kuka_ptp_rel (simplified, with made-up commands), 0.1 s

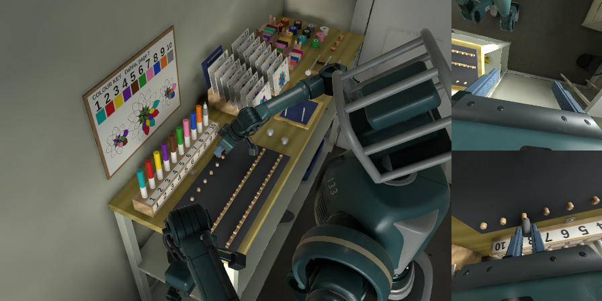R joints 79 50 -96 104 -129 62 -115, 550 -225 31, 51 0 -86, 0 100 0, 17. L joints 9 111 13 127 120 -94 39, 295 343 259, 0 0 -100, 0 100 0, 110. Torso joints 351. Base. Camera 61 661 1022, 33 -63 -70, -88 -47 0

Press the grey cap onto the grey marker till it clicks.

R: PTP_REL {A1 0.52, A2 0.19, A3 0.23, A4 0.40, A5 0.53, A6 0.53, A7 -0.21}
R: GRIP(0.0)
L: PTP_REL {A1 0.14, A2 -0.09, A3 -0.07, A4 0.04, A5 -0.03, A6 -0.07, A7 0.02}
